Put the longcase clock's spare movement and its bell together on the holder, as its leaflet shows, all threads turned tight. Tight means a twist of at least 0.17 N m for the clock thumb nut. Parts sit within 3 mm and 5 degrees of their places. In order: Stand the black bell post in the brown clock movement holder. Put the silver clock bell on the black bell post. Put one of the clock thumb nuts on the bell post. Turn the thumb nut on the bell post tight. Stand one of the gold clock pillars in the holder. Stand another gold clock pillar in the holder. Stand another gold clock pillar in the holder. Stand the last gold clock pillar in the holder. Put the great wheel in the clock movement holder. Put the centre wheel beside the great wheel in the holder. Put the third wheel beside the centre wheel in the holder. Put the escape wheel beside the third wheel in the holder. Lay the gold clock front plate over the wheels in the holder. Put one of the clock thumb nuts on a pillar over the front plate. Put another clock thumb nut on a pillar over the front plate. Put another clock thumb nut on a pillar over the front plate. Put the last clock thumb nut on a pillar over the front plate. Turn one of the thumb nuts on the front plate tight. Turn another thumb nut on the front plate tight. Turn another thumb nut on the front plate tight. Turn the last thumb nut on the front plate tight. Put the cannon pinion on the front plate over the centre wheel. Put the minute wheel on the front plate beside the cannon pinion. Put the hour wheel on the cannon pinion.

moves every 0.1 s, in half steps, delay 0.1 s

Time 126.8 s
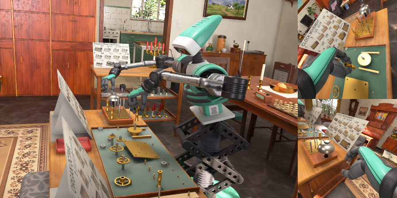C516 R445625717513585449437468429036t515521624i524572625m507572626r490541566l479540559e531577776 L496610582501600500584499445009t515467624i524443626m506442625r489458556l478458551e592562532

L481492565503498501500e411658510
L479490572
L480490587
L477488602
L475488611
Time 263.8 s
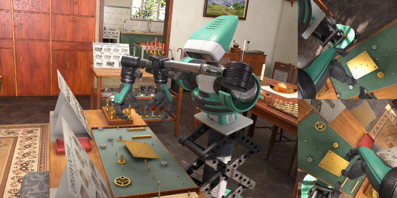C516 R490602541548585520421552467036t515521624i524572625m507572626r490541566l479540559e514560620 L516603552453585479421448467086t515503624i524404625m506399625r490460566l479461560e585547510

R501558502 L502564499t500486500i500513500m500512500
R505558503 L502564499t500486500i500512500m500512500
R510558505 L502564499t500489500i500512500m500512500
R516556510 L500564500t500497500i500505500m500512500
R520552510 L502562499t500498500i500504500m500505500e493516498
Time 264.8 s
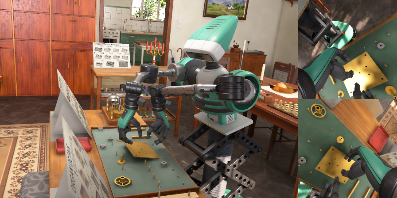C516 R495629544548585520422553467036t515521624i524572625m507572626r490541566l479540559e506572626 L517633551453586479421448467037t515479624i524429625m506426625r490460566l479461559e581558509

hold
hold
Ll500500501
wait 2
R500506500 L500502500
R500512500 L500508500
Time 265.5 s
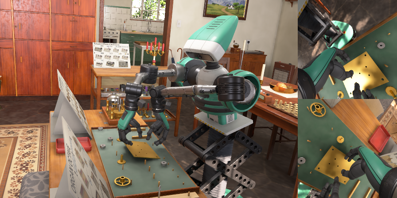C516 R495630544549585520422553467036t515521624i524572625m507572626r490541566l479540559e506573627 L517633551453585479421448467036t515478624i524428625m506428625r490460567l479461560e581558508

R500516500 L500512500
R498516501 L500514500
R498514501 L500514500
R498512501 L500514500
R499510498 L500512500
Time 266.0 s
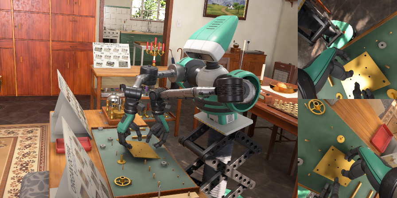C516 R495634544549585520422553467036t515521624i524572625m507572626r490541566l479540559e506574626 L517637551453586479421448467036t515478624i524428625m506428625r490460567l479461560e580559508

R499508498 L500512500
R498508501 L500510500
R498508501 L503510501
R498506501 L503508501
R500504500 L500506500
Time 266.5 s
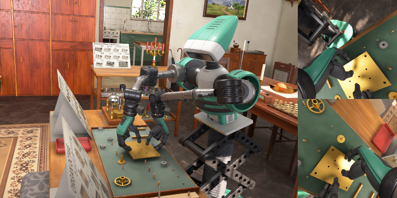C516 R494637544549585520422553467036t515521624i524572625m507572626r490541566l479540559e507576626 L517640551453586479421448467036t515478624i524428625m506428625r490460567l479461560e580561509

R500504500 L500504500
hold
L500502500
Ri500501501
Li500498500
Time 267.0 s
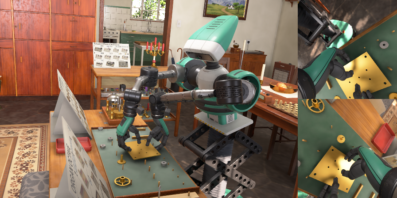C516 R494637544548585520422553467036t515521624i524571625m507572626r490541566l479540559e507576626 L517641551453586479421448467035t515478624i524429625m506428625r490460567l479461560e580561509

hold
Ri500502500
hold
Li500497501
L498500501
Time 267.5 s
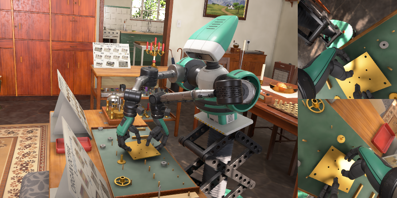C516 R495637544548585520422553467036t515521624i524572626m507572626r490541566l479540559e507576626 L517641551453586479421448467035t515478624i524429625m506428625r490460567l479461560e580561509

Ri500502500 L496500499m500498500
L493500498m500499500
L492502496
L492502496m500501500
L491502497i501497500
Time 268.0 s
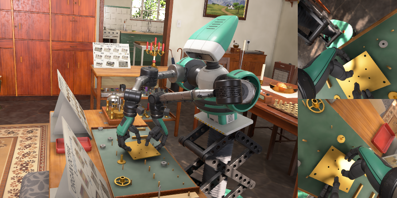C516 R495637544548585520422553467036t515521624i523572625m507572626r490541566l479540559e507576626 L516640551453586479421448467036t515478624i523428625m506427625r490460567l479461560e579561509

hold
R500498500 L495502497
R500494500
R500492500
R499492498
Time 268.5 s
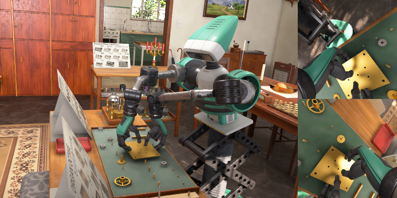C516 R494636544548585520422552467036t515521624i523573625m507572626r490541566l479540559e507576626 L515640551453586479421448466036t515478624i524427625m506428625r490460567l479461560e579561509

R497494499i501500500 Li500498501
R491496497i500499500
R485498494 Li500499501
R482502491
R480506492
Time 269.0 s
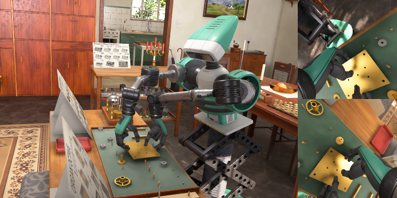C516 R492635543549585520422553467036t515521624i524573625m507572626r490541566l479540559e508575625 L515640551453586479421448466035t515478624i524428626m506428625r490460567l479461560e579561509

R485512494
R492516496500500500500
R497516499 Li501498500
R499514498
R502512499
